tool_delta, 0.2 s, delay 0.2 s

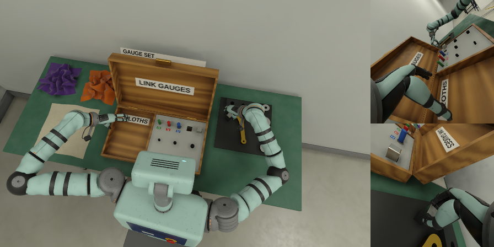R 229 1050 448, 0 100 0, -68 0 73, 20, tips 13 24 104, 18 55 105, 3 56 104. L -326 979 379, 24 97 9, -90 26 -36, 81, tips 13 10 103, 18 -89 104, 3 -90 105. Base. Camera 1107, 0 93 36, 100 0 0

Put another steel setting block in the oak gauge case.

R500500493500500500485t502519493i499486495m500492497 L500500500i500500500
